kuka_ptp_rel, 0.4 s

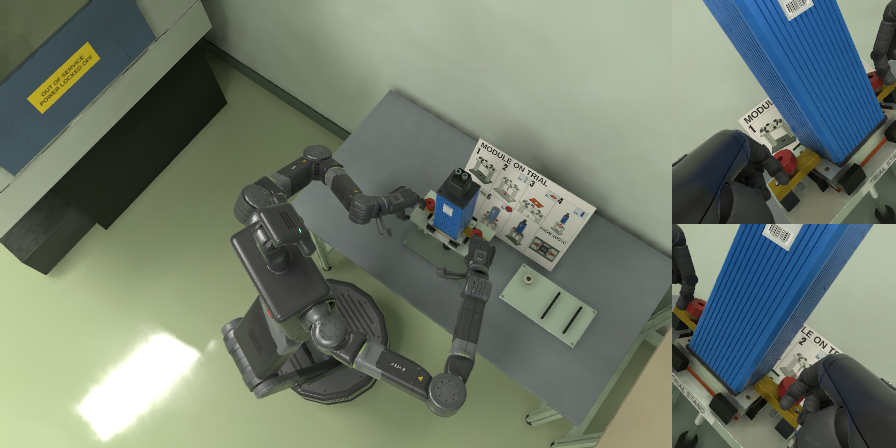R joints 91 64 -98 106 96 -25 -1, 513 -189 254, 17 32 -93, 73 60 34, 27, tips 15 15 124, 15 72 124, 6 43 74, -10 41 66, -22 39 59. L joints 55 22 -64 127 9 -99 73, 444 11 254, 34 -14 -93, -94 1 -35, 28, tips 15 -15 124, 16 -73 125, 6 -44 74, -10 -41 66, -21 -39 60. Torso joints 325. Base. Camera 0 -596 2026, 11 37 -92, 85 -51 -10

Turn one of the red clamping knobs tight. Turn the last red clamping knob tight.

R: PTP_REL {A1 -0.61, A2 -3.43, A3 0.67, A4 -3.20, A5 -0.20, A6 0.05, A7 0.60}
R: GRIP(30.5)
R: SET_index({index_x 0.5, index_y 4.2, index_z 0.9})
L: PTP_REL {A1 0.77, A2 -0.29, A3 1.07, A4 -4.13, A5 1.03, A6 3.25, A7 -1.59}
L: GRIP(30.3)
L: SET_index({index_x -2.6, index_y -3.6, index_z -0.1})
SET_base({forward -0.3, left 0.7, turn_left 0.12})
